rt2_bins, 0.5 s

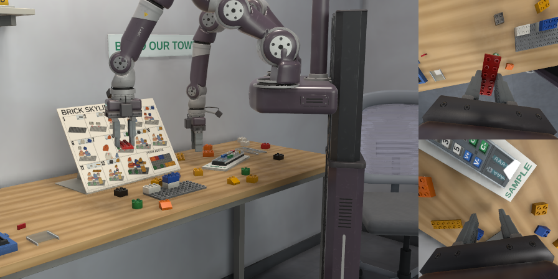R 391 -272 853, 0 1 -100, -43 90 1, 47. L 482 288 982, 0 0 -100, -85 -52 -1, 31. Base. Camera -12 1624 1261, 18 -96 -19, -98 -18 -1

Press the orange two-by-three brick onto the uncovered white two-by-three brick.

0 122 33 123 128 127 93 128 128 127 128 128 128 128 255 128 128 128
